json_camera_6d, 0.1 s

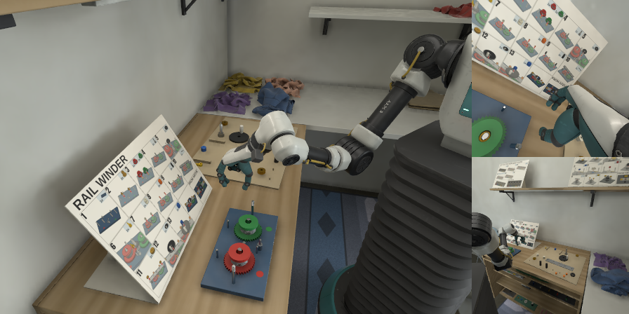R -2 78 870, -1 84 55, -94 -20 29, 44, tips 15 17 124, 24 77 125, 6 76 125, -10 40 66, -21 39 60. Base. Camera 642, 0 -84 -54
{"arm": {"position": [-0.002, 0.078, 0.870], "rotation": [-0.352, 0.511, -0.784, -0.936, -0.198, 0.291], "gripper": 0.044, "thumb": [0.015, 0.017, 0.124], "index": [0.024, 0.077, 0.125], "middle": [0.006, 0.076, 0.125], "ring": [-0.010, 0.040, 0.066], "little": [-0.021, 0.039, 0.060]}, "base": [0.000, 0.000, 0.000]}

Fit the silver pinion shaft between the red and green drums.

{"arm": {"position": [-0.002, 0.078, 0.871], "rotation": [-0.352, 0.510, -0.785, -0.936, -0.198, 0.291], "gripper": 0.044, "thumb": [0.015, 0.017, 0.124], "index": [0.024, 0.076, 0.125], "middle": [0.006, 0.076, 0.125], "ring": [-0.010, 0.040, 0.066], "little": [-0.021, 0.039, 0.060]}, "base": [0.010, -0.015, -0.085]}
